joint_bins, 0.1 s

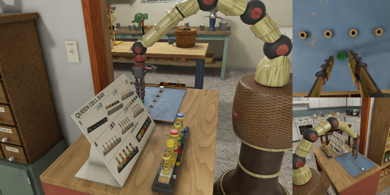R joints 10 40 22 67 0 50 11, 734 -120 60, 0 0 -100, 35 94 0, 40. Torso joints 263. Base. Camera 750 1093 595, -3 -91 -42, -100 5 -4

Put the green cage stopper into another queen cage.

128 130 129 127 128 126 128 77 128 128 128 128
